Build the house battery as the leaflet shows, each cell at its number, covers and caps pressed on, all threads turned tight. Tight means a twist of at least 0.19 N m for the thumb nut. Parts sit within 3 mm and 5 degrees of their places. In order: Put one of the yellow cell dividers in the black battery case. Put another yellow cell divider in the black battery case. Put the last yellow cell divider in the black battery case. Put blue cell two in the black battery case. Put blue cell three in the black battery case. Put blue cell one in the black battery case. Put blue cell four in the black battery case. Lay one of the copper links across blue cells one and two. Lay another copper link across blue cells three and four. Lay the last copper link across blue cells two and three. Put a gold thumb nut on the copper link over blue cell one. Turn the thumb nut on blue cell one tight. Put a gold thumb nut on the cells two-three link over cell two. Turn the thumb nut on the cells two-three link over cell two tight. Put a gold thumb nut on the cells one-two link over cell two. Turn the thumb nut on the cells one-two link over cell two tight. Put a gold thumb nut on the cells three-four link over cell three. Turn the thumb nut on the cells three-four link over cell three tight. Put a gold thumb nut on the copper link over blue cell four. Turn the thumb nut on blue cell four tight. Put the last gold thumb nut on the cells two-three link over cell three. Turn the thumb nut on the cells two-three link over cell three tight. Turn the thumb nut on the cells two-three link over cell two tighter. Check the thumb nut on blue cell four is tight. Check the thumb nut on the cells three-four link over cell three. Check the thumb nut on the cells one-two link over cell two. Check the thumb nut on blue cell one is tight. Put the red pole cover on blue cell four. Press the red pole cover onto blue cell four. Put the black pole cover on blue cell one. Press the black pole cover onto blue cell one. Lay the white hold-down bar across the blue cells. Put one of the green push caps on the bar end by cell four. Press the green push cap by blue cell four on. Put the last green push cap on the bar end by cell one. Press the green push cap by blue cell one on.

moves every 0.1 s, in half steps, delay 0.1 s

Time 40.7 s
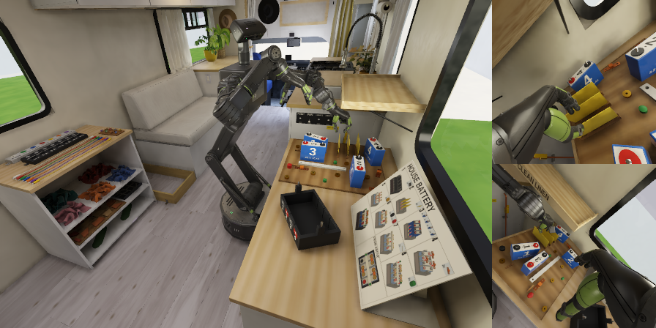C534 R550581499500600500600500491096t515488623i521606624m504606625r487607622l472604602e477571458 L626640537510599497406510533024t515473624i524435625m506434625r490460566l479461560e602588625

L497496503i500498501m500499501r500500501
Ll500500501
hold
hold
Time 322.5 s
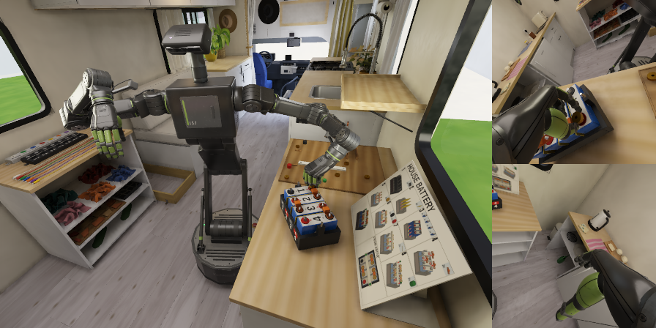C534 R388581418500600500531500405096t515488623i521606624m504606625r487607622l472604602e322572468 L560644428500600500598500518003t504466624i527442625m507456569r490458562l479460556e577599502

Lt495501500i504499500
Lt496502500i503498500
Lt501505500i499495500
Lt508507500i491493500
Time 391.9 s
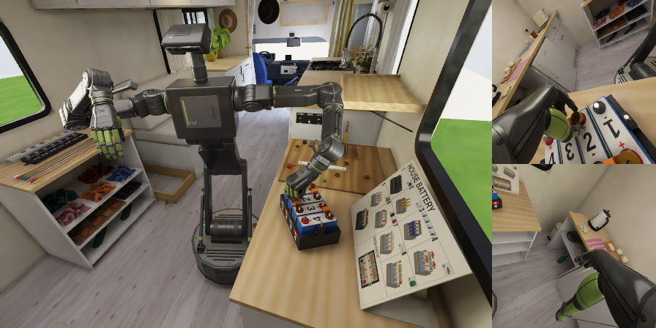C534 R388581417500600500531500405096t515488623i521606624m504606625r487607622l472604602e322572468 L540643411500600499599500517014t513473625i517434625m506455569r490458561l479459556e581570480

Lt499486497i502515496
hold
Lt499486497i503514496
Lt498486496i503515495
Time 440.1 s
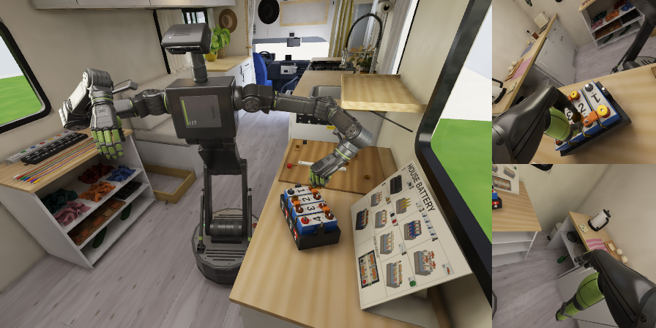C534 R388581418500600500531500405096t515488623i521606624m504606625r487607622l472604602e322572468 L562634415500600500599500516009t515470624i516437626m506455563r490457556l478458551e581587489

L498498501
L498502501
L497518499498500501500e501496497
L495534498e501494497
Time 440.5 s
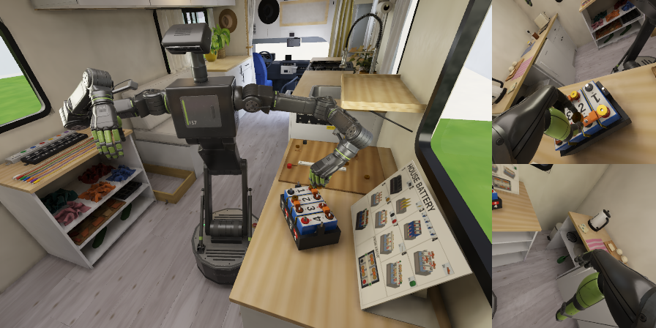C534 R388581417500600500531500405096t515488623i521606624m504606625r487607622l472604602e322572468 L562634415500600500599500516009t515470624i516437626m506455563r490457556l478458551e581587489

L497528497497500499500e501498496
L498516501
hold
hold
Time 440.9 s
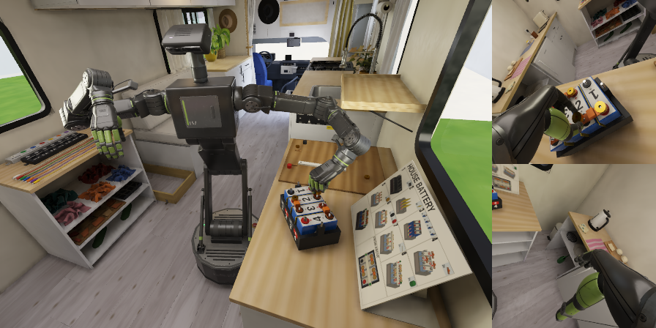C534 R388581417500600500531500405096t515488623i521606624m504606625r487607622l472604602e322572468 L561641414500600499599500516009t515470624i516437626m506455563r490457556l478458551e581586489

hold
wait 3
L498496505
hold
hold
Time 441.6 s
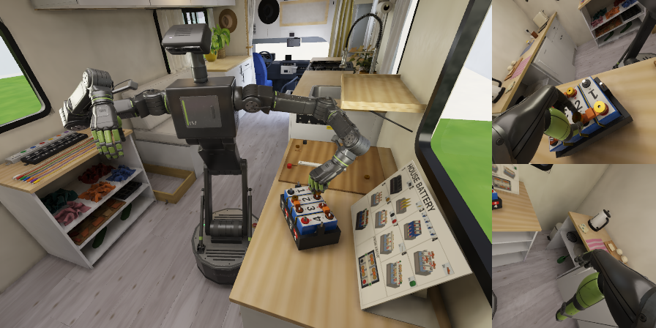C534 R388581417500600500531500405096t515488623i521606624m504606625r487607622l472604602e322572468 L561641415500600499599500516009t515470624i516437626m506455563r490457556l478458551e581587489

hold
L498500501
L500502500502500499500
L500502500
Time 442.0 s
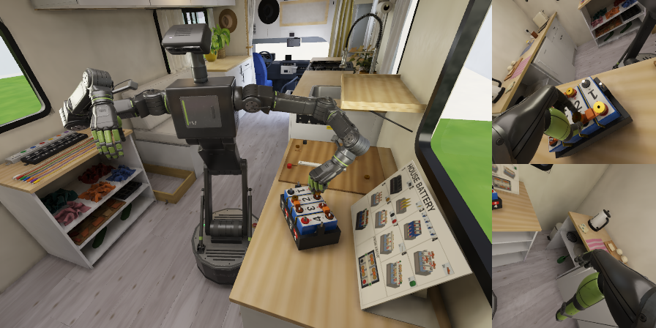C534 R388581417500600500531500405096t515488623i521606624m504606625r487607622l472604602e322572468 L561641415500600499599500516009t515470624i516437626m506455563r490457556l478458551e581586488

L499504503
L499506503
L499506503
L498506501
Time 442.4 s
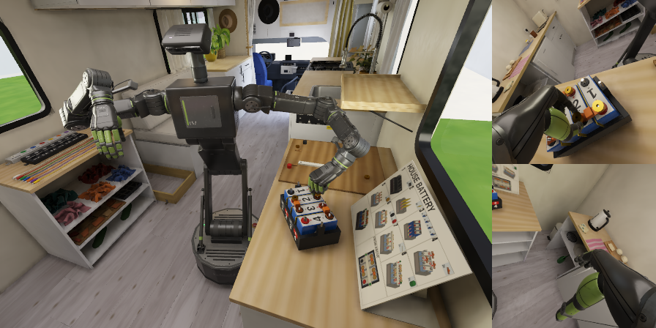C534 R388581417500600500531500405096t515488623i521606624m504606625r487607622l472604602e322572468 L561643415500600500599500516009t515470624i516437626m506455563r490457556l478458551e581586488

L498504501
L499496503
hold
hold
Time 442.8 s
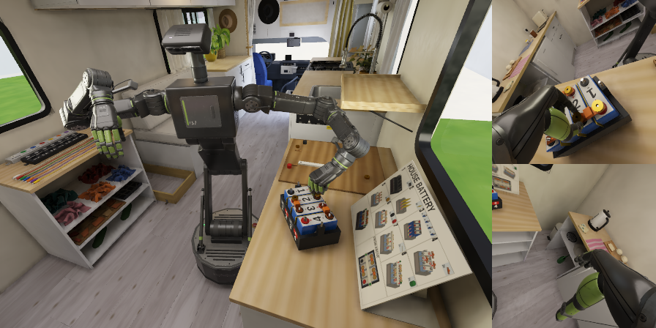C534 R388581418500600500531500405096t515488623i521606624m504606625r487607622l472604602e322572468 L561643415500600500599500516009t515470624i516437626m506455563r490457556l478458551e581586488

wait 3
Lt501490497i502510497m500500501r500500501l500500501
Lt500501500i500499500m500500502
Lt500505500i500495500m500500503r500501502l500501502
Li499496500r500501502
Lt501503500m500500502r500501503l501501502
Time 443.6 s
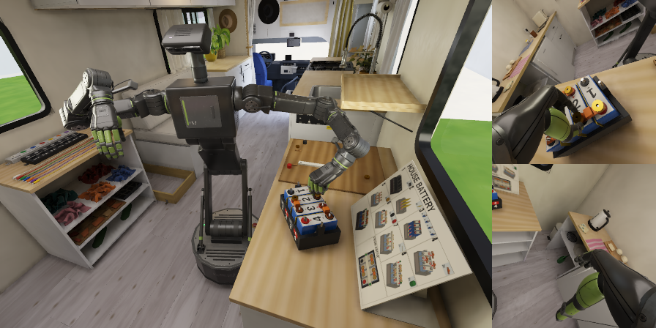C534 R388581417500600500531500405096t515488623i521606624m504606625r487607622l472604602e322572468 L561643415500600500599500516012t515472624i516435626m506455565r490458557l478459552e581586488

Lm500500502
Lr500500502
Lt501496500i500504500m500500502l500500501
Lt501490498i501510498
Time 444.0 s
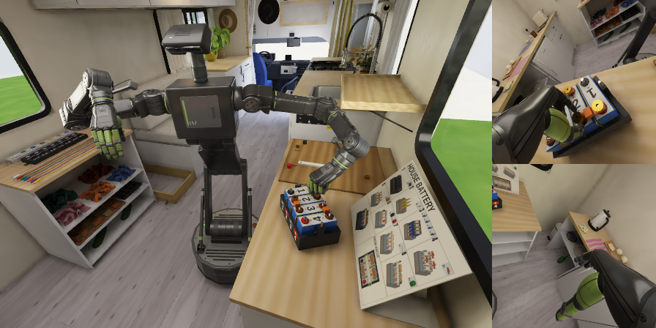C534 R388581417500600500531500405096t515488623i521606624m504606625r487607622l472604602e322572468 L561643415500600500599500516016t516475624i515433626m506455567r490459560l478460554e581586488

Lt501484497i502515497r500500501l500500501
Lt497486497i502515496m500500501
hold
Lt497486497i503514496
Lt497486496
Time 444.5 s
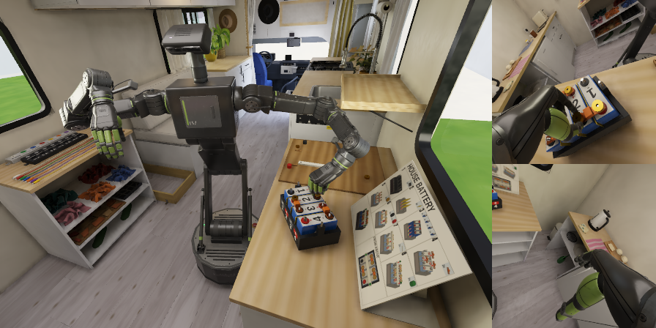C534 R388581418500600500531500405096t515488623i521606624m504606625r487607622l472604602e322572468 L561643415500600500599500516009t515470624i515437626m506455569r490459561l478460555e581586488

L498498501t497485496i505515495r500500501l500500501
Lt497484496m500500501
Lt497483497i503516496
Lt499482497i501516495
